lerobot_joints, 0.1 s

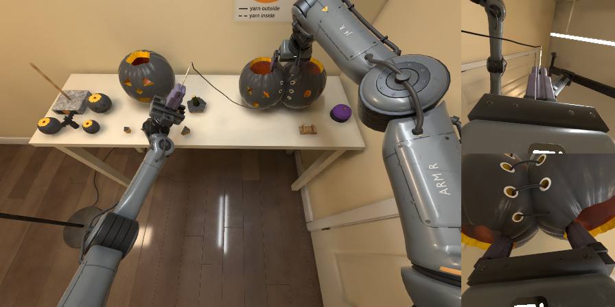R joints 103 17 -126 29 -61 23 123, 772 -370 169, 40 -9 -91, 22 98 0, 94. L joints 49 6 -47 46 35 86 16, 615 30 280, -12 -58 81, 12 80 59, 2. Torso joints 437. Base. Camera 222 -15 631, 45 -11 -89, -24 -97 0
{"right_j1.pos": 103.3, "right_j2.pos": 17.3, "right_j3.pos": -126.3, "right_j4.pos": 28.8, "right_j5.pos": -61.4, "right_j6.pos": 23.2, "right_j7.pos": 123.1, "right_grip.pos": 100, "left_j1.pos": 48.7, "left_j2.pos": 6.0, "left_j3.pos": -47.0, "left_j4.pos": 46.2, "left_j5.pos": 35.2, "left_j6.pos": 86.1, "left_j7.pos": 16.2, "left_grip.pos": 2, "t1.pos": 437.4, "forward.pos": 0.0, "left.pos": 0.0, "turn_left.pos": 0.0}

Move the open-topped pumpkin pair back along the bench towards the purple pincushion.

{"right_j1.pos": 103.5, "right_j2.pos": 17.5, "right_j3.pos": -126.1, "right_j4.pos": 29.3, "right_j5.pos": -61.7, "right_j6.pos": 23.0, "right_j7.pos": 123.1, "right_grip.pos": 100, "left_j1.pos": 48.7, "left_j2.pos": 6.0, "left_j3.pos": -47.1, "left_j4.pos": 46.3, "left_j5.pos": 35.2, "left_j6.pos": 86.0, "left_j7.pos": 16.3, "left_grip.pos": 0, "t1.pos": 437.3, "forward.pos": 0.0, "left.pos": 0.1, "turn_left.pos": 0.0}
